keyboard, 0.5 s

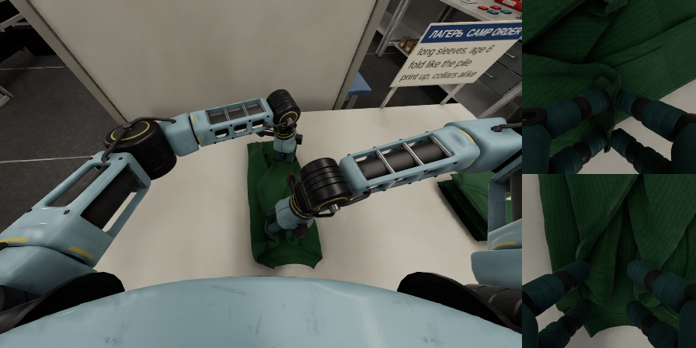R 55 462 132, -21 98 -2, 97 21 10, 27, tips 19 -21 131, 19 21 131, -19 22 131, -19 -22 131. L 93 479 384, 19 97 16, 31 -21 93, 0, tips 18 10 129, 19 -6 127, -19 -8 128, -19 7 129. Base. Head 0 57. Camera 528, 0 84 54, 100 0 0

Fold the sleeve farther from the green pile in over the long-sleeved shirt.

R> d16 r9 w14 k6 e5 l4 z5 thumb 0 -2 0 index 0 3 0 middle 0 2 0 ring 0 -2 0
